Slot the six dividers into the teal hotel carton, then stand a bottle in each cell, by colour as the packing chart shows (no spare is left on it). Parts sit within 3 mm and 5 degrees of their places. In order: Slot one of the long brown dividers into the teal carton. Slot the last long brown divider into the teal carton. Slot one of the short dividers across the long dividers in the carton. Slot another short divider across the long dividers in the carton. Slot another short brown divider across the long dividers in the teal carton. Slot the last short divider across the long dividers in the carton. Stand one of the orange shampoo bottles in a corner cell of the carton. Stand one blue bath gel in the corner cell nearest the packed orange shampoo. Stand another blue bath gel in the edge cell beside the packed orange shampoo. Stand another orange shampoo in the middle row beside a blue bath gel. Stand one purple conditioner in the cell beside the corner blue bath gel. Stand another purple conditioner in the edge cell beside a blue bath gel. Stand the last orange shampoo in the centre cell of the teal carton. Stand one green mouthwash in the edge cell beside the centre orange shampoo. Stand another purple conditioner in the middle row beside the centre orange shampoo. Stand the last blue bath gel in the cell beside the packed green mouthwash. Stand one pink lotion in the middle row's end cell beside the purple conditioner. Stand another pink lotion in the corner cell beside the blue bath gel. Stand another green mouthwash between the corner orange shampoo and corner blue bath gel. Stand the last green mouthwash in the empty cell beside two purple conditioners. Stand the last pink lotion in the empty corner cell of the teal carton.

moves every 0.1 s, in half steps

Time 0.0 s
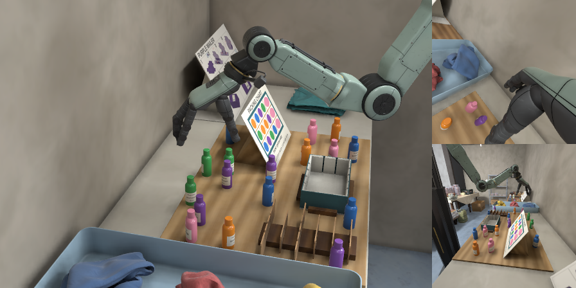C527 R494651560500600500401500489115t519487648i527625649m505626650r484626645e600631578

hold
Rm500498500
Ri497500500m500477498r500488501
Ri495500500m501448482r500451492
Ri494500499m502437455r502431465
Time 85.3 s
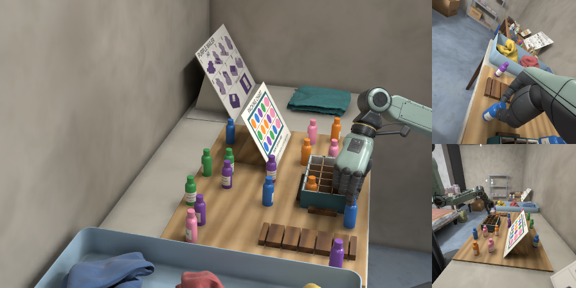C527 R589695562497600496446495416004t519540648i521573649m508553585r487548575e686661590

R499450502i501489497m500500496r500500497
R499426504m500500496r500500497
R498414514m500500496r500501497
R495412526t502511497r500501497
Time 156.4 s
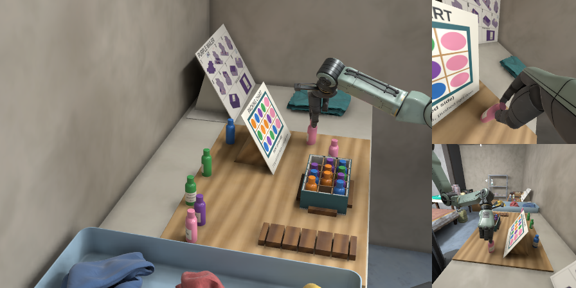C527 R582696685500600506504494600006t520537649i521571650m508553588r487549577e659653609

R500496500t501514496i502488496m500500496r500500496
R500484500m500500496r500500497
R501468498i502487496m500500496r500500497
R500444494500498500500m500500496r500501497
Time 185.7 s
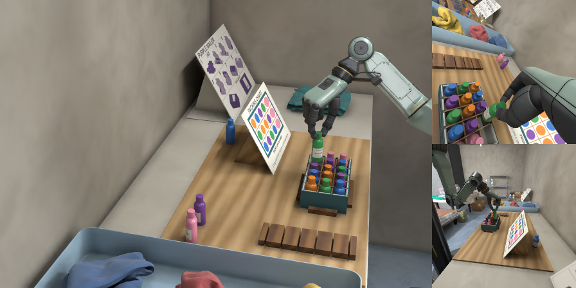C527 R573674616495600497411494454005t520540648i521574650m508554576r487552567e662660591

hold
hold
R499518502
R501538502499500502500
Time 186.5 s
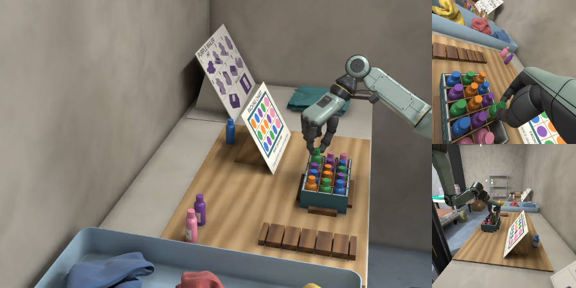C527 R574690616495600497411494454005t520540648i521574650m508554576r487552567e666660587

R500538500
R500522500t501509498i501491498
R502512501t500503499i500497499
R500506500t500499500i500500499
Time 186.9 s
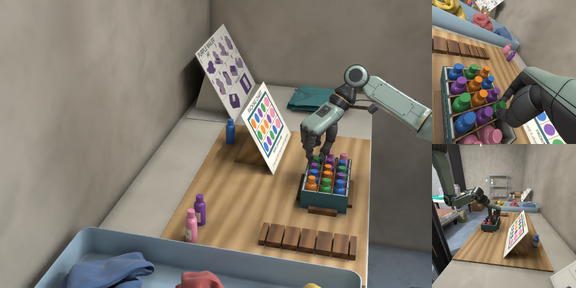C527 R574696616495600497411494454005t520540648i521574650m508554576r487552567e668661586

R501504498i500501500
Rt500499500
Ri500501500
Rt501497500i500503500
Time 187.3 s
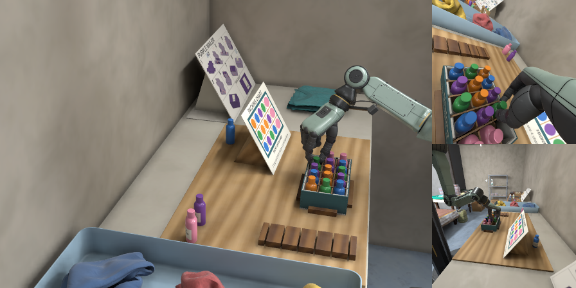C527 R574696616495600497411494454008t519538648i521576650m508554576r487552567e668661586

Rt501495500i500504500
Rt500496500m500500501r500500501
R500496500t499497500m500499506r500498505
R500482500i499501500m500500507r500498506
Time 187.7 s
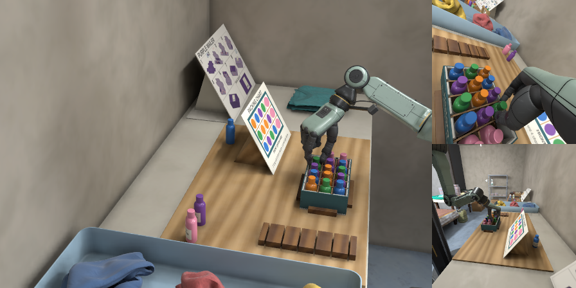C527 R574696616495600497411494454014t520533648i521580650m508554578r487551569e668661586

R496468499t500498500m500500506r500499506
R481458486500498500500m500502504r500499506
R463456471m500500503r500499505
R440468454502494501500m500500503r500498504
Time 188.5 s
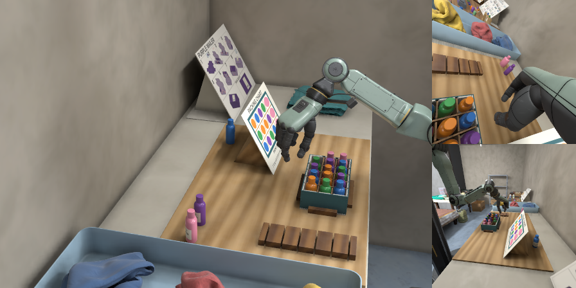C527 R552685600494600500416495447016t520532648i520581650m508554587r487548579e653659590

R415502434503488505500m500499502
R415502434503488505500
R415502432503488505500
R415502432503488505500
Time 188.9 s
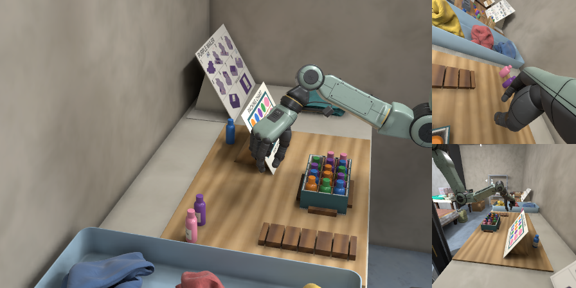C527 R533685585492600502421494439016t520532648i520581650m508553589r487548580e639655590

R417502435502488507500
R417502435502488507500
R415504434503488505500
R415502434503488505500
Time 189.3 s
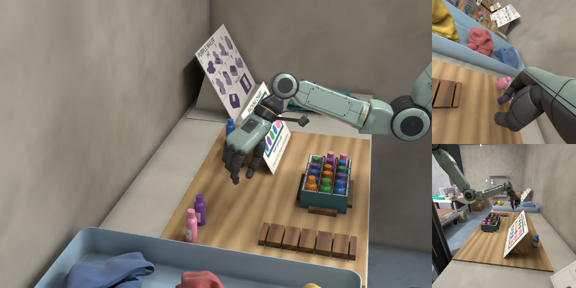C527 R515686571489599503427494432016t520532648i520581650m508553589r487548580e624648586

R415502434503490505500
R416502437503490505500
R421504440503490505500
R430506447503492505500
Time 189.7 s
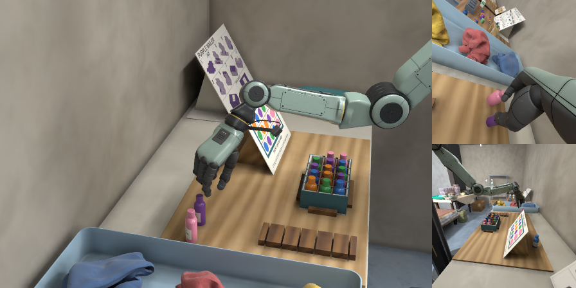C527 R496687557487599505433494426016t520532648i520581650m508553589r487548580e606636581

R438506453503494505500
R449508460501496504500
R462512473
R475512485
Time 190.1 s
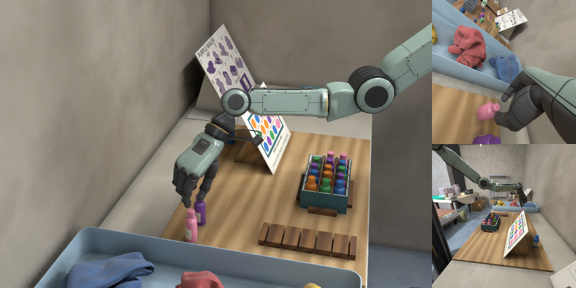C527 R485689548485599505436494424016t520532648i520581650m508553589r487548580e595624577

R489506495
R498502499
hold
hold
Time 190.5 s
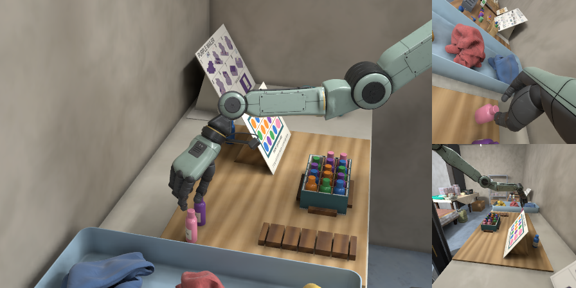C527 R484689547484599505436494424016t520532648i520581650m508553589r487548580e593622576

R499514502500502500500
R499528502500506500500
R500534500
R500530500
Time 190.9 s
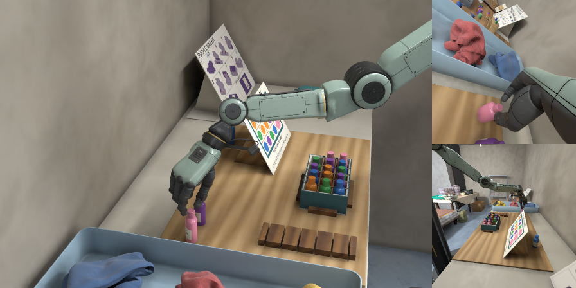C527 R483694547485599505434494426016t520532648i520581650m508553589r487548580e593621576

R500518500
hold
hold
Rt500501500i500499500
Rt500504500i501496500
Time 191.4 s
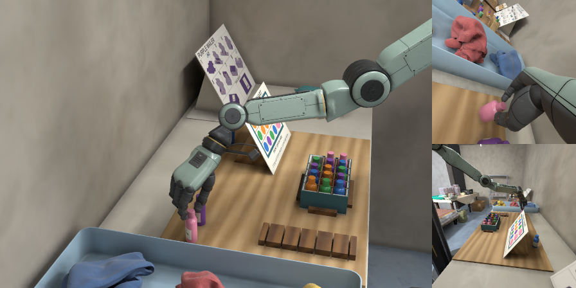C527 R483697547484599506434494426015t520532648i520580650m508553589r487548580e592621576

hold
Rt500503500i500496500
Rt500503500i500496500
Ri500496500
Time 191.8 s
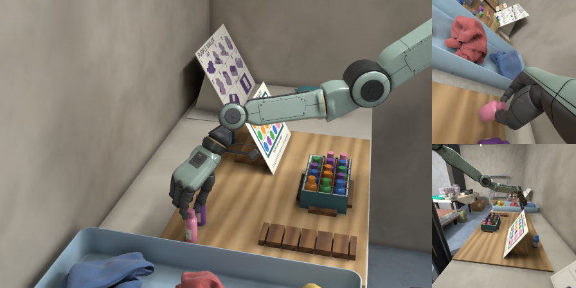C527 R483697547484599506434494426009t520536648i521576650m508553589r487548580e592621576

Rt500503500i501496500
Rt500499500i500501500
Rt500503499i500496499m500500499r500500499
Rt500508498i501491497m500500496r500500496
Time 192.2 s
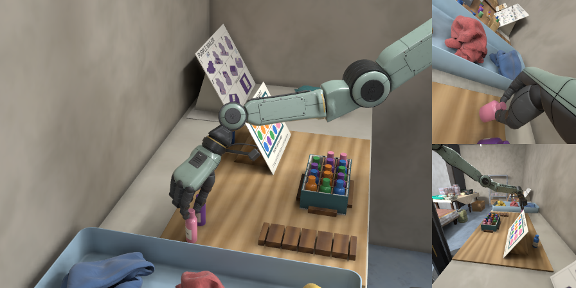C527 R483697547484599506434494426007t520537648i521574650m508553589r487548580e592621576

R500496500t501512497i502488496
R500484500m500500496r500500496
R500466500m500500496r500500497
R501442502m500500496r500500497
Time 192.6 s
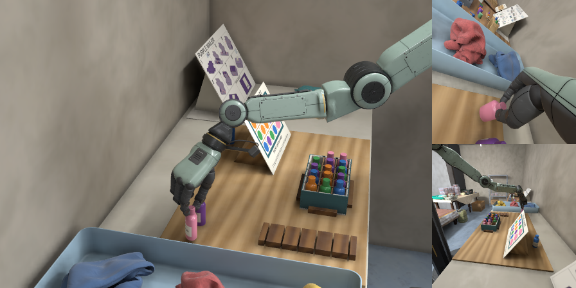C527 R483693547484599506434494426005t520538648i521572649m508553584r487548574e593622576

R507424506m500500496r500500497
R516420515500502500500t501512497m500500496r500501497
R525426522500504500500m500500496r500501497
R535434529501506498500
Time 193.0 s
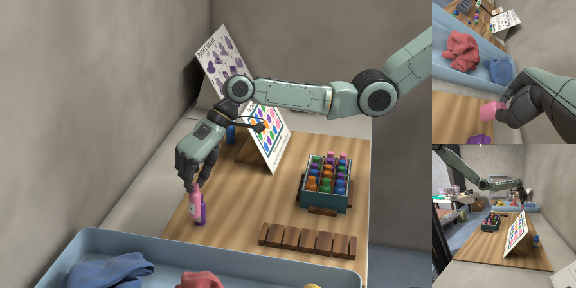C527 R487677550484598506432493427005t520538648i521572649m508553578r487549571e598628578

R547444538501506498500t501511497m500501497r500501498
R557458549501508498500
R567472558501508498500
R573482565501508498500r500502499
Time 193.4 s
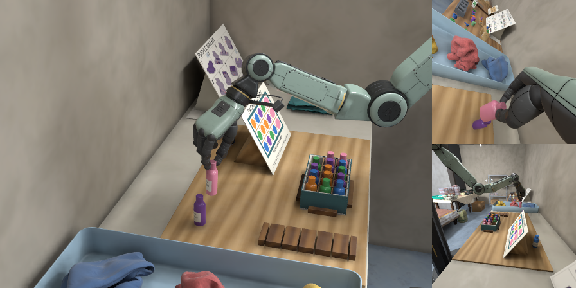C527 R499667560484598507428493431005t520538648i521572649m509554576r487550569e608638582

R576490568501508498500
R579494566499508498500
R579494566499508498500
R576494568501508498500
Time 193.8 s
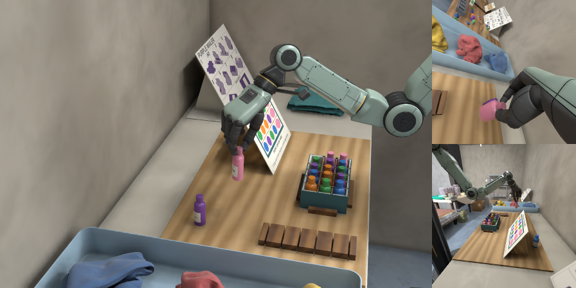C527 R514665573484599507425493435005t520538648i521572649m509554575r487552568e622647587

R576496568501508498500
R578496568501508498500
R578496568501508496500
R576496568501508496500
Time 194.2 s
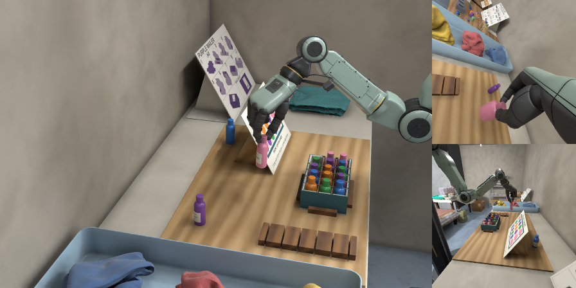C527 R533663589485599508420493440005t520538648i521572649m509554575r487552568e635653591

R576494568501508498500
R576494568501508498500
R576496568501508498500
R576496568501508498500
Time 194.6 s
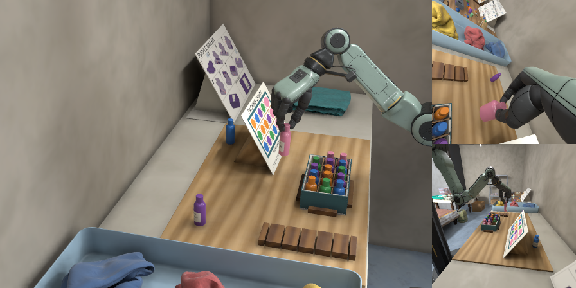C527 R550662604485599509417493445005t520538648i521572649m509554575r487552568e646656593

R578496568501510498500
R576502568501510498500
R574514567501508498500
R571526564501506498500
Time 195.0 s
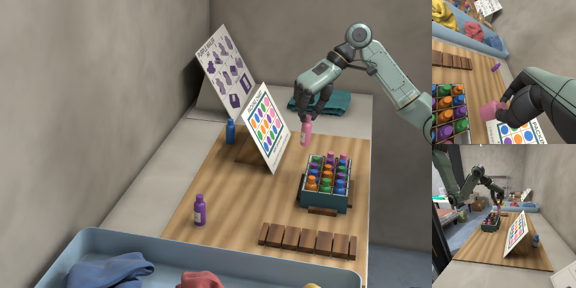C527 R567662619486598510413492451005t520538648i521572649m509554575r487552568e656659594

R557546549501504498500
R538558534
R522552519
R509534507502502499500
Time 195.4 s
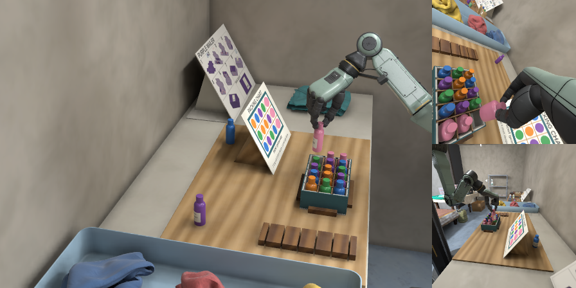C527 R576673627486599510412493453005t520538648i521572649m509554575r487552568e664660590

R502518501
hold
hold
R500502500
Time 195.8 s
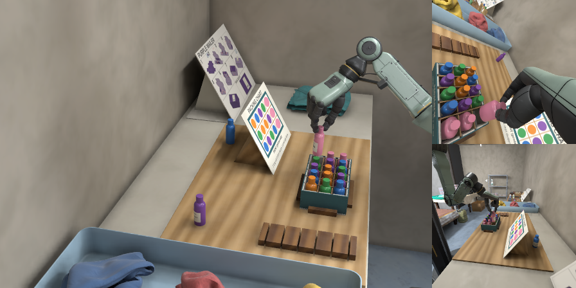C527 R576675627487599511412494453005t520538648i521572649m509554575r487552568e665660589

R498516499501502496500
R498534499
R500552500501502498500
R502564501
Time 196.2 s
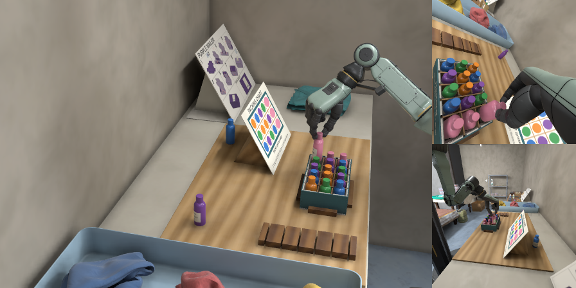C527 R576682627489599511411496454005t520538648i521572649m509554575r487552568e667660588

R500562500
R501554498
R501538498
R500524500t501509498i501493498
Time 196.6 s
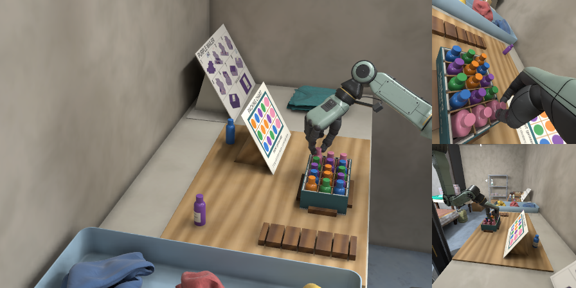C527 R576694627489599511411496455005t520538648i521572649m509554575r487552568e670661585

R500512500t500503499i500498499
R502506501t500499500i500501500
hold
R500502500t500499500
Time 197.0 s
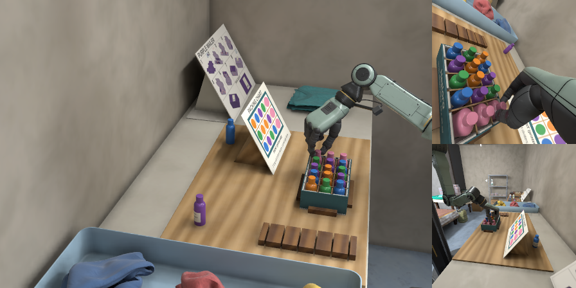C527 R576696627489599512411496455008t520537648i521574650m509554575r487552568e671661584

Rt500499500i500501500
Rt500497500i499503500
Rt500495500i499504500
Rt500497500m500500501r500500501
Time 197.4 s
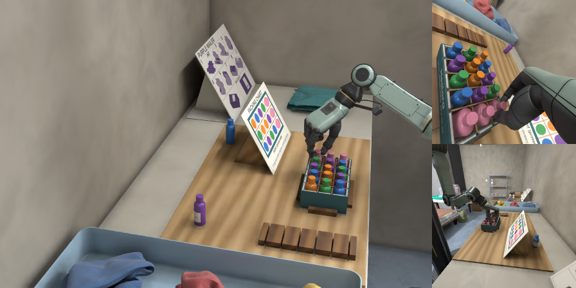C527 R576696627489599512411496455012t519534648i521577650m509554575r487552568e671661584

Rt500498500i500502500m500499506r500498505
R500490500i500502500m500499507r500497508
R500476500m500497506r500497508
R500454500t500496500i499505500m500497505r500499506
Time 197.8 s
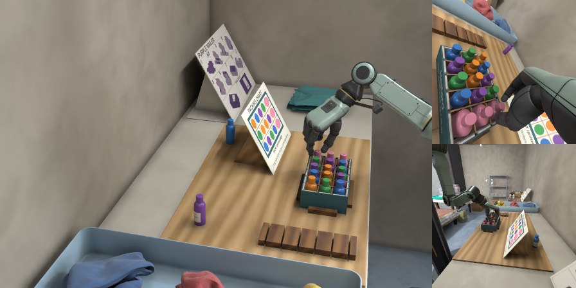C527 R576694627489599512411496455014t519532648i521580650m509552582r487549576e670661585

R498434499t500492500i499508500m500499504
R493420502t500490500i499510500r500500502
R489412503t500489500i499510500m499501502
R480416505t500491500i500508500m499502504
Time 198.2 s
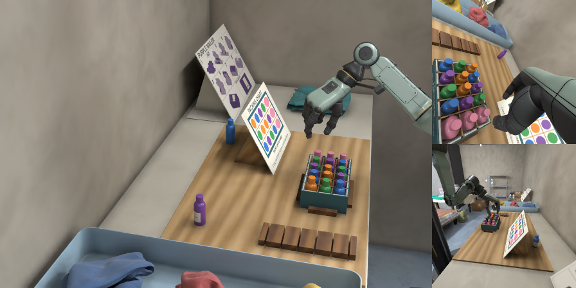C527 R576680627489599512411496455027t519524648i519589650m509551586r487548579e665660589

R471430506
R467454507m500501502
R469476506500502500500
R482492503
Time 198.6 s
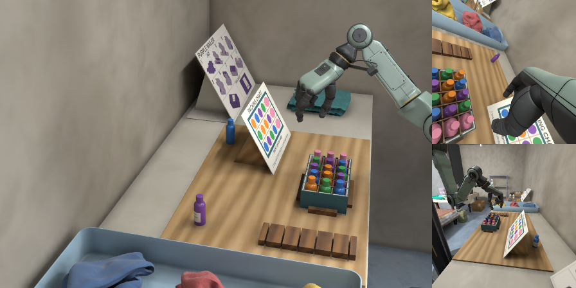C527 R569666629489599512411496455038t519516648i520595650m508553590r487548579e655658596

R494498500
hold
hold
hold
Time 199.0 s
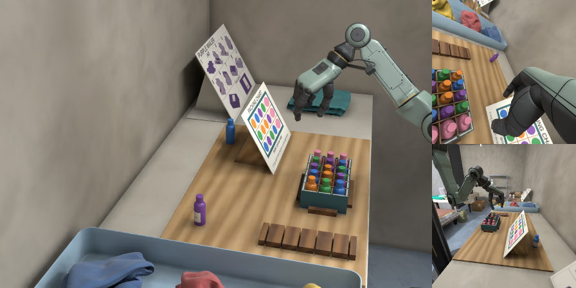C527 R568666629489599512411496455038t519516648i520595650m508553590r487548579e655658597

hold
hold
hold
hold
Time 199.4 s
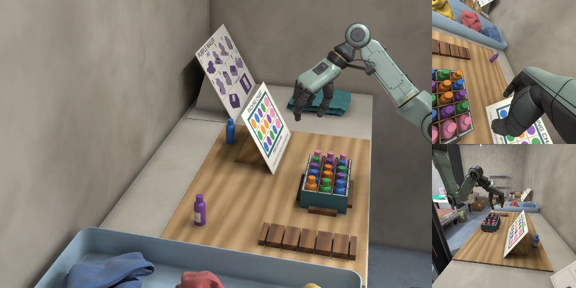C527 R568666629489599512411496455038t519516648i520595650m508553590r487548579e655658596

hold
hold
hold
hold
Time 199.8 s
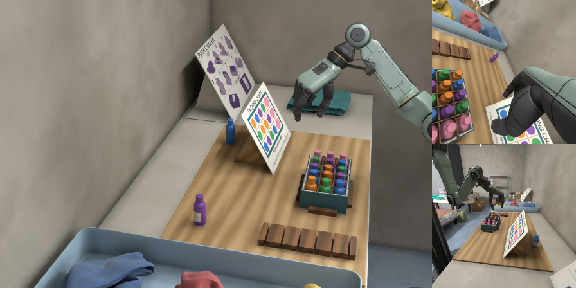C527 R568666629489599512411496455038t519516648i520595650m508553590r487548579e655658596

done
